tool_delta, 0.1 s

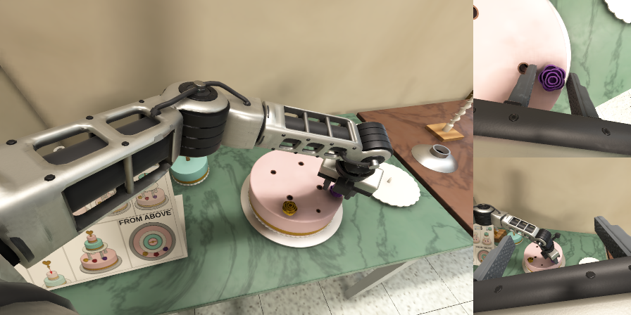R 360 16 32, -36 16 92, 89 -22 39, 110. L 251 454 324, 15 96 24, 85 0 -52, 43. Base. Head 18 46. Camera 573, 0 72 69, 100 0 0

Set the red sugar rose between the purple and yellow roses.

R500500500 L501500498500500500500 E500500
